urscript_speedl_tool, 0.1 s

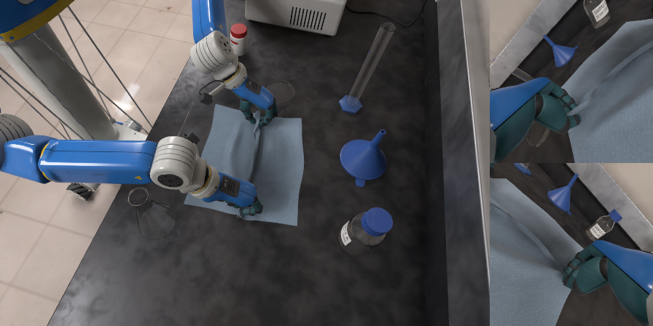R -5 646 243, 3 100 -1, 98 -3 -18, 4, tips 16 41 121, 21 57 123, 4 63 123. L 40 645 481, 2 100 -1, -98 3 18, 8, tips 16 -37 122, 21 -59 124, 4 -61 124. Camera 658, 1 88 48, 100 -1 0

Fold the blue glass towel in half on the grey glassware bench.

speedl(in_tool([0.000, 0.000, 0.000, 0.00, 0.00, 0.00]), a=5) # right
rq_move(225) # right
set_thumb([0.005, -0.021, 0.007]) # right
set_index([0.000, 0.025, 0.009]) # right
set_middle([0.000, 0.000, 0.000]) # right
speedl(in_tool([0.000, 0.000, 0.000, 0.00, 0.00, 0.00]), a=5) # left
rq_move(215) # left
set_thumb([0.000, 0.000, 0.000]) # left
set_index([-0.001, -0.012, 0.008]) # left
set_middle([0.000, 0.000, 0.000]) # left
